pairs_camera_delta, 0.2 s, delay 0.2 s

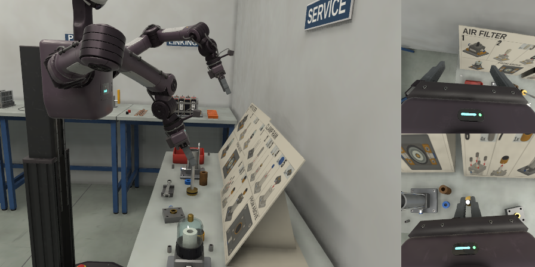R -27 94 1083, 43 87 25, 9 23 -97, 11. L 119 -200 1463, 42 88 23, 4 23 -97, 110. Base. Camera 462, 4 -97 -23

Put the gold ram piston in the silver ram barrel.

R: position x=+1 y=-21 z=+0 rotation rx=-0.1 ry=-0.5 rz=-0.3 grip=-11 | L: position x=+0 y=+0 z=+0 | base forward=+0 left=+0 turn_left=+0.0
